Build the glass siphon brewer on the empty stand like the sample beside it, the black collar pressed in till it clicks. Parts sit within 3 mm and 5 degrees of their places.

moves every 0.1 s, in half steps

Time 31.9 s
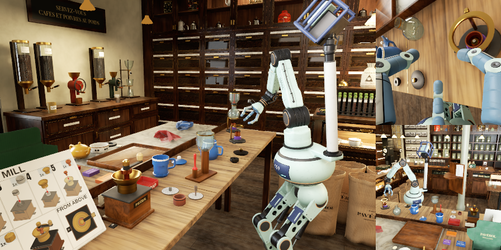C512 R605593724428569490565571527068t500458647i536521647m464521647e644488672

R443514407518484478500
R446518406518484478500
R449520405517484480500
R452520405515482479500
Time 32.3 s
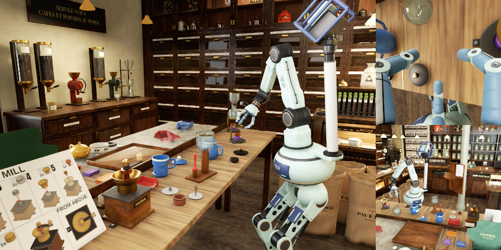C512 R594597704442581493571555544068t500458647i536521647m464521647e638482652

R454520404513480478500
R458518401512482479500
R461518401512482479500
R462520399512480479500
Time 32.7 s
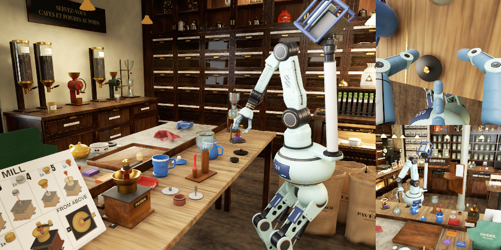C512 R585602682457590495572538558068t500458647i536521647m464521647e638480636

R464520398512478479500
R465520396510478478500
R468520396508480479500
R470518397508480479500
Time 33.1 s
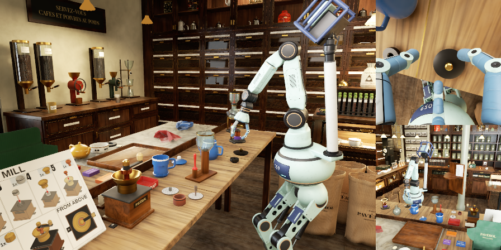C512 R578606660473596497566521572068t500458647i536521647m464521647e641480629

R470520392506478478500
R473520392503478479500
R476524391503478479500
R480528396503480479500
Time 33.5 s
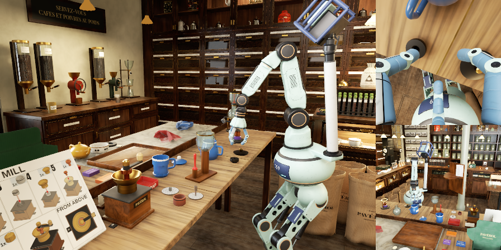C512 R574610640487599499557508582068t500458647i536521647m464521647e636481629

R482536411502484480500
R487540430500486484500
R491540456499492490500
R497534477499496495500
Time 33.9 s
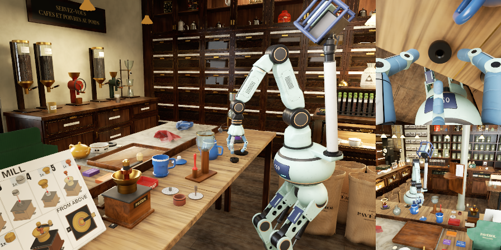C512 R571618625499600501549500587068t500458647i536521647m464521647e623485626

R500520493
hold
hold
R500500500
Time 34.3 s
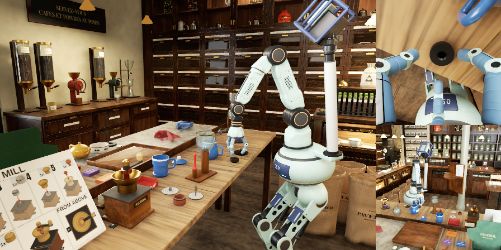C512 R571621624500600500548500587068t500458647i536521647m464521647e620486626

R500504500
R501514505
R503528511
R501538510
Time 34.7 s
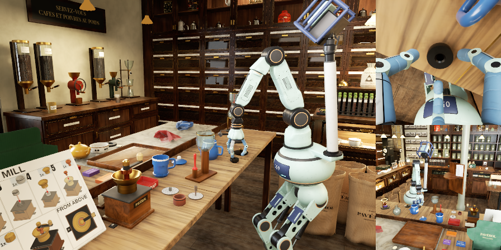C512 R571625625500600500548500587068t500458647i536521647m464521647e618488626

R500540504
R501534503
R502526501
R500514500
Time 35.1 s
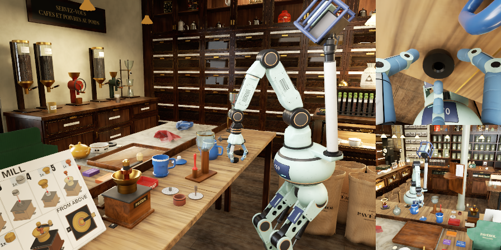C512 R572632625500600500548500588068t500458647i536521647m464521647e611491626

R500504500
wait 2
Rt500506500i495498500m505497500
hold
Rt500506500i495498500
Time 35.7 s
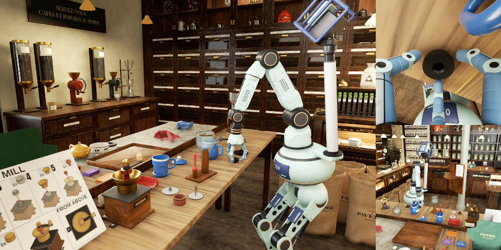C512 R571632625500600500548500588060t500463647i533519647m467519647e611491626

Rt500506500i496497500m505497500
Rt500506500i496497500m505497500
Rt500506500i496497500m505497500
Rt500501500i499500500m505497500
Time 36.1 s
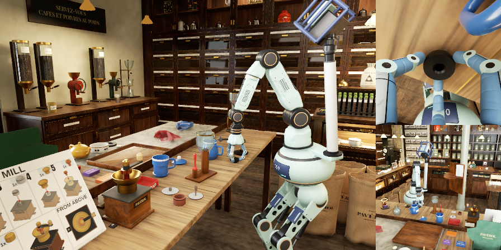C512 R571632625500600500548500588049t500469647i530517647m472516647e611491626

Rt500502499i498499499m501499499
Rt500517494i480488492m519489492
Rt500532485i463478478m535480478
R500496500t500540476i454473464m544475464
R499474502m543475466
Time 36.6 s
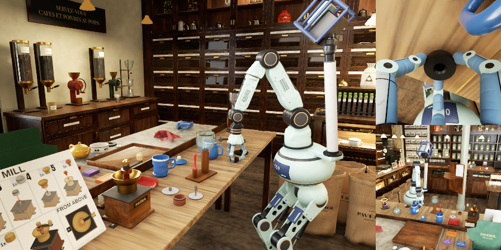C512 R571632625500600500548500588044t500472646i528518646m475514645e611491626

R500448504t500537477i455472464m542476467
R499420518t500537478i455471464
R497404533t500536479
R494408554
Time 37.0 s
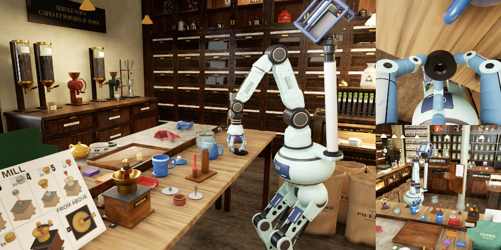C512 R571616629499600500548500587044t500473645i528518646m475515645e625484628

R492424574
R488442592
R486458603
R481468607
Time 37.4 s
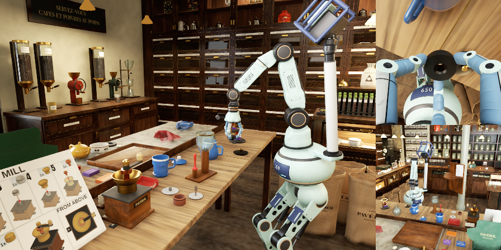C512 R569602648500600499549501587044t500472645i528518646m475515645e632482631

R474472608
R465474604
R455474601
R447472599
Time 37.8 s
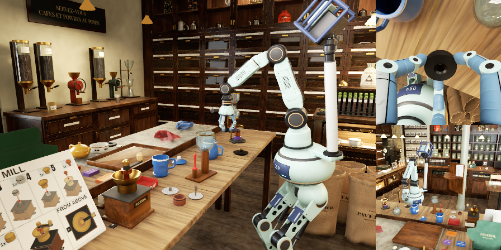C512 R562596670500600499548501587044t500473645i528518646m475515645e625484637

R441474593i455470464m543477468
R437476588
R432478585
R438490575
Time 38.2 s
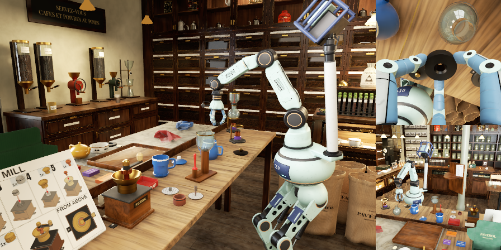C512 R548591690500600499549501587044t500472645i529517646m476515645e614491647

R447504564
R464518542
R481526521
R493518508
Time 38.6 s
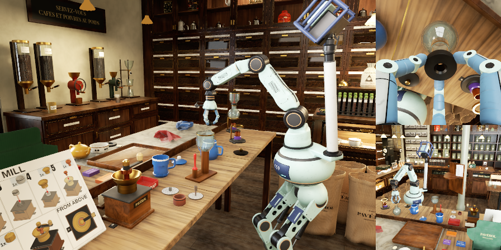C512 R540594700500600499549500587044t500472645i529517646m476515645e606497654

hold
hold
hold
R499520497
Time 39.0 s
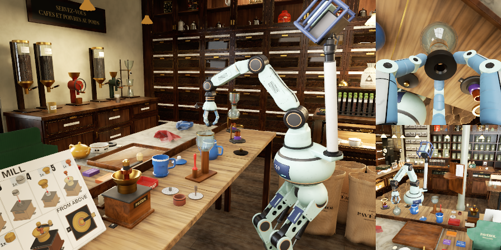C512 R540594700500600500549500587044t500472645i529517646m476515645e606497654

R500538496
R502540497
R501530498
R500526500
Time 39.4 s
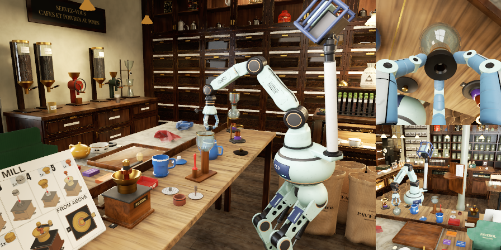C512 R540602699500600500549500587044t500472645i529517646m476515645e604499655

R500522500
R500520500
R503520499i455471464m541476469
R503528499
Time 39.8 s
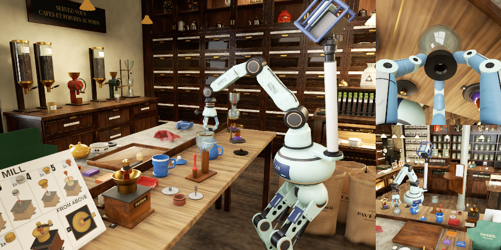C512 R540605699499600500549500587044t500472645i529517646m477515645e603500655

R502534501t500537478i454473466m541474467
R502534501
hold
hold
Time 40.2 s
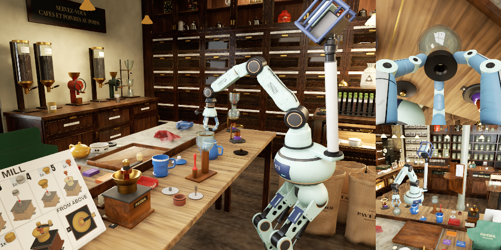C512 R540605699498600501548500588044t500473645i529517645m477515644e603500655

R502512501
R503490502
R513466505
R527440509
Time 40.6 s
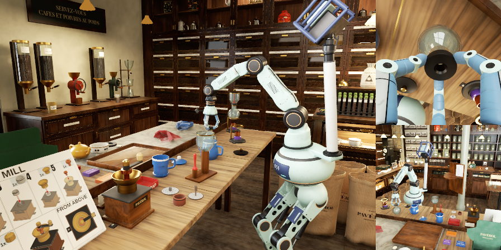C512 R542600700500600500548500587044t500473645i529518646m476515645e604499655

R548430517
R564432526
R574438532
R579442532
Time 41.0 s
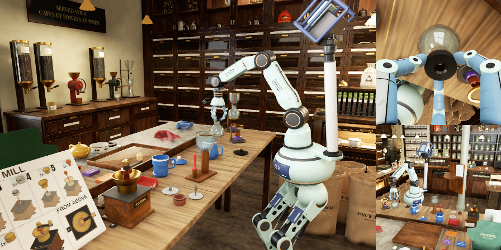C512 R554588705499600500549501587044t500473645i529518646m476515645e615491652

R583444532501500498500
R581450531
R582452534
R584452535
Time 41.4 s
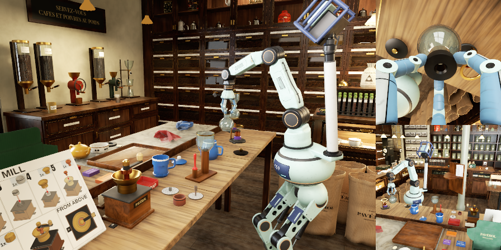C512 R574575713499600500549501587044t500473645i529518646m476515645e625486649

R587454534
R585458533
R575470530
R564484526
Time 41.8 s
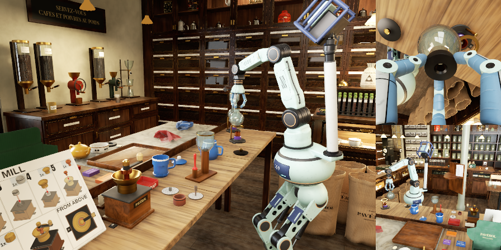C512 R591568719499600500549501587044t500473645i529518646m476515645e632483646

R544502519
R526512511
R511512504
Rt500536479m542476467
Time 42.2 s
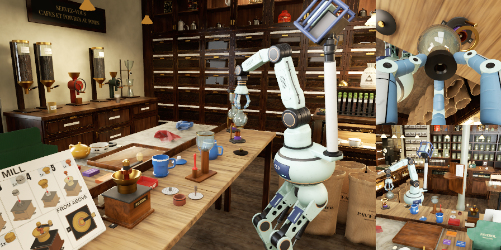C512 R596570721500600499549501587044t500473645i529518646m476515645e634483647

hold
hold
R499498525
R500498551502500501500
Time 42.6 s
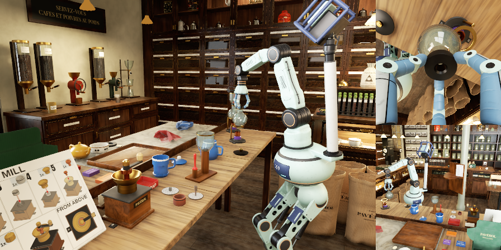C512 R596569725500600500549500587044t500473645i529518646m477515645e633483648

R503502571
R504504576502500501500
R503512567
R501520549
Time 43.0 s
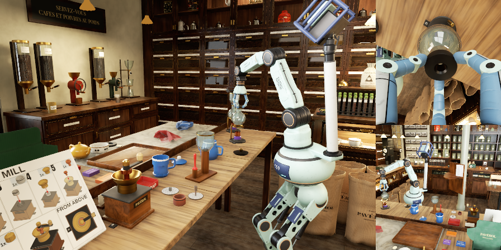C512 R597572740499600500549500587044t500473645i529518646m477515645e630487660

R501524526
R500524507502500501500
R501522498
R501520498
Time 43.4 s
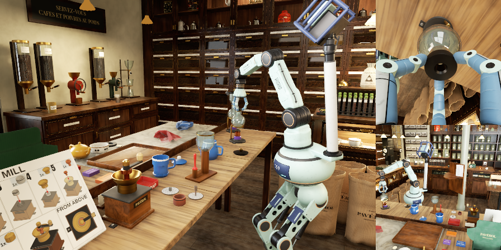C512 R597577742499600501549500587044t500473645i529517646m477515645e629489664

R500512500
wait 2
Rt500520492i473483488m524486488
R500502500t500501500i499500500m501500500
Rt500498500i501501500m499501500
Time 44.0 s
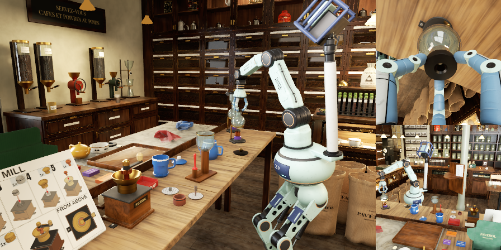C512 R597577742499600501548500587047t500471646i531518647m475517646e629489664

R500498500t500496500i503502500m497501500
R500480500t500489500i508504500m490505500
R498460496t500475500i520511499m477512500
R492452479t500472501i522512500m474514501
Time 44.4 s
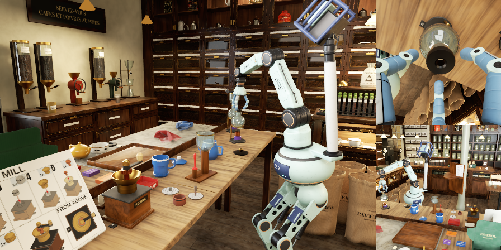C512 R597572741499600501549500587082t500452646i544526647m460524646e629488663

R481456457500498500500i514508500m482509500
R469466431500496500500
R462478411
R460488402500496500500
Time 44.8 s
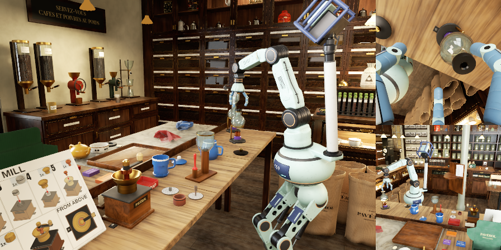C512 R590565725499600502547499588107t500438647i553531647m447531646e631484651

R460492402498496499500
R458496401498496499500
R457500403
R457500403497496501500
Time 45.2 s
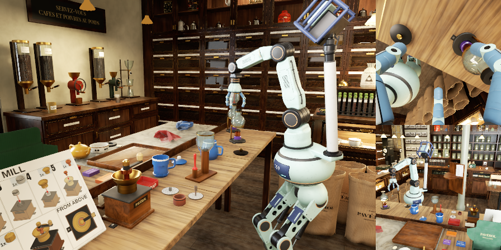C512 R581565704500600502544498590108t500438647i553531647m447531646e634481639

R458498401
R458498401497496501500
R458500401
R457500403497496501500
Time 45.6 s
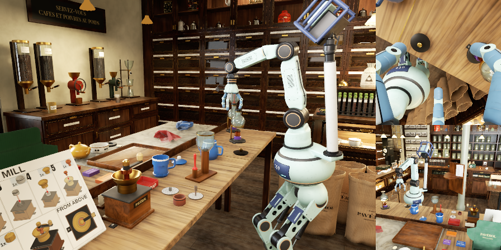C512 R571565683500600501542499591108t500438647i553531647m447531646e639480632

R456500400497496501500
R458500401497496501500
R458500401497496501500
R456498400497496501500
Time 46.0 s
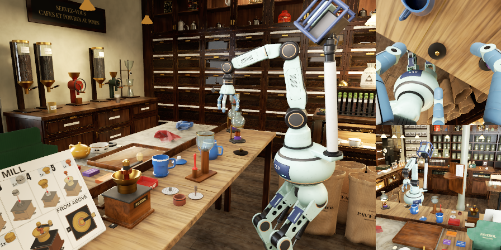C512 R562564661500600501539499592108t500438647i553531647m447531646e641480629

R457498403497496501500
R456500400
R458500401498496499500
R455500402
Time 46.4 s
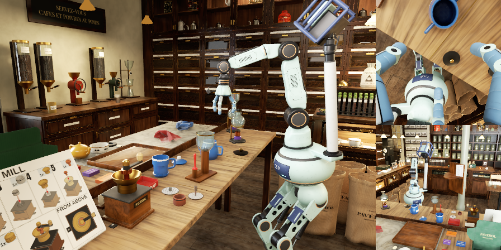C512 R553564640500600501536499593108t500438647i553531647m447531646e638480629

R455500402497496501500
R457500403497496501500
R457500403497496501500
R456500400497496501500
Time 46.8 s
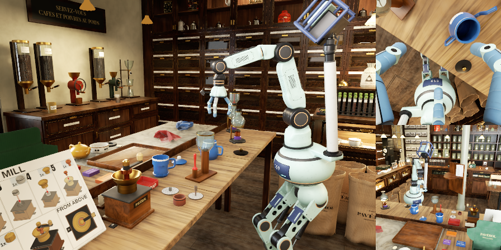C512 R544564618500600501534499594108t500438647i553531647m447531646e630483627

R456500400
R457500403497496501500
R457502403
R456506400500496500500
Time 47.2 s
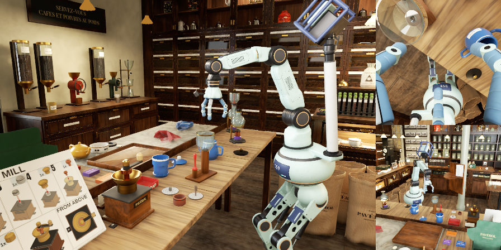C512 R535564597500600501532499595108t500438647i553531647m447531646e619487621

R459512404500496500500
R463518416497496501500
R470524432
R480526456
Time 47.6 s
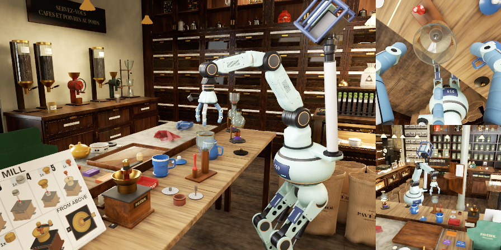C512 R527568580500600500529500596108t500438647i553531647m447531646e608495613

R489528475
R496518491
R499506497
hold
hold
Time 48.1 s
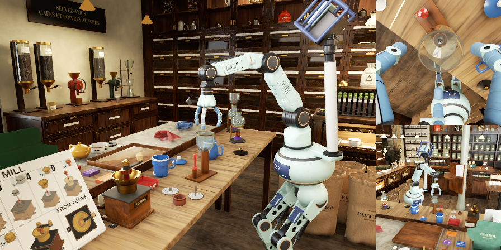C512 R526571578500600500529500596108t500438647i553531647m447531646e606497612

R497524505
R493552508
R494572506
R499574502
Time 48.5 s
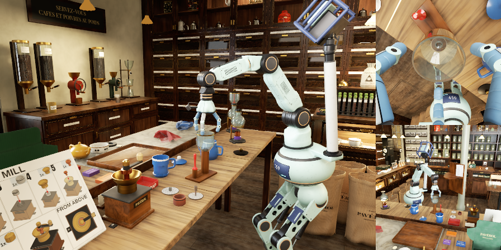C512 R525581579500600500529500596108t500438647i553531647m447531646e604498611

R500564500
R500544500
R500522500
R500506500
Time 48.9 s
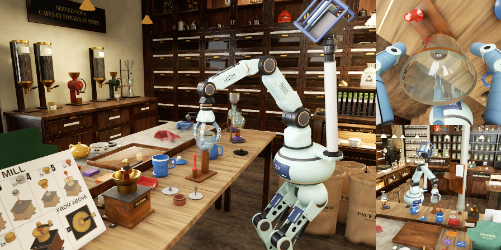C512 R525591579500600500529500596108t500438647i553531647m447531646e602500610

hold
hold
Rt500507500i496497500m505497500
hold
Rt500505500i496497500m505497500
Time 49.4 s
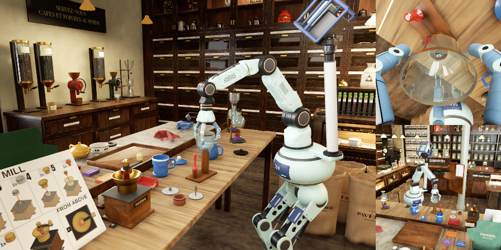C512 R525591579500600500529500596098t500444647i550529647m451528646e602500610

Rt500501500i496498500m505497500
Ri496498500m505497500
Rt500501500i496498500m505497500
Rt500503500i496498500m505497500
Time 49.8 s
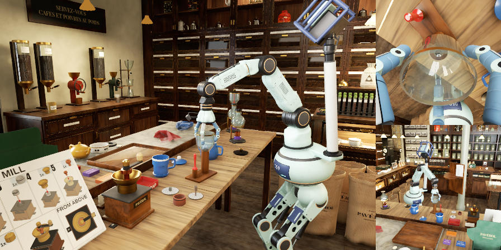C512 R525591579500600500529500596091t500445647i546527647m456526646e602500611

Rt500504500i496498500m501500500
Ri500501500
Ri495497500m506497500
Rt500511499i483490498m518489498
Rt500520497i472484494m528483493
R500488500t500523496i470483492m530483491
